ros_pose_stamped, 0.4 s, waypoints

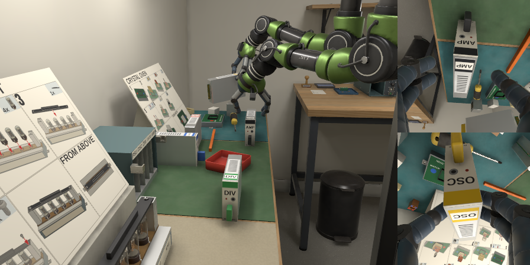R 451 -455 1056, 35 24 -91, -57 82 0, 28, tips 0 -23 144, 12 22 147, -12 22 147. L 383 -169 985, 0 -42 -91, 100 -1 0, 69, tips 0 44 146, 12 -43 147, -12 -43 147. Base. Camera 364 1003 1286, 16 -94 -31, -99 -17 -2
right_pose: {position: {x: 0.4508, y: -0.4555, z: 1.0558}, orientation: {x: -0.291, y: 0.932, z: 0.064, w: 0.206}}
right_gripper: {position: 0.0281}
right_thumb: {thumb_x: 0.0000, thumb_y: -0.0228, thumb_z: 0.1442}
right_index: {index_x: 0.0115, index_y: 0.0222, index_z: 0.1465}
right_middle: {middle_x: -0.0115, middle_y: 0.0224, middle_z: 0.1467}
left_pose: {position: {x: 0.3830, y: -0.1692, z: 0.9845}, orientation: {x: 0.693, y: 0.688, z: -0.154, w: 0.154}}
left_gripper: {position: 0.0692}
left_thumb: {thumb_x: 0.0000, thumb_y: 0.0437, thumb_z: 0.1458}
left_index: {index_x: 0.0115, index_y: -0.0426, index_z: 0.1466}
left_middle: {middle_x: -0.0115, middle_y: -0.0426, middle_z: 0.1466}
base: {forward: 0.0000, left: 0.0000, turn_left: 0.000}

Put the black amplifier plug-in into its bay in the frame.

right_pose: {position: {x: 0.4508, y: -0.4557, z: 1.0568}, orientation: {x: -0.291, y: 0.932, z: 0.065, w: 0.209}}
right_gripper: {position: 0.0131}
right_thumb: {thumb_x: 0.0000, thumb_y: 0.0102, thumb_z: 0.1281}
right_index: {index_x: 0.0115, index_y: -0.0072, index_z: 0.1331}
right_middle: {middle_x: -0.0115, middle_y: -0.0085, middle_z: 0.1327}
left_pose: {position: {x: 0.3830, y: -0.1900, z: 0.9419}, orientation: {x: 0.696, y: 0.685, z: -0.154, w: 0.153}}
left_gripper: {position: 0.0555}
left_thumb: {thumb_x: 0.0000, thumb_y: 0.0356, thumb_z: 0.1458}
left_index: {index_x: 0.0115, index_y: -0.0347, index_z: 0.1466}
left_middle: {middle_x: -0.0115, middle_y: -0.0347, middle_z: 0.1466}
base: {forward: 0.0000, left: 0.0001, turn_left: 0.000}
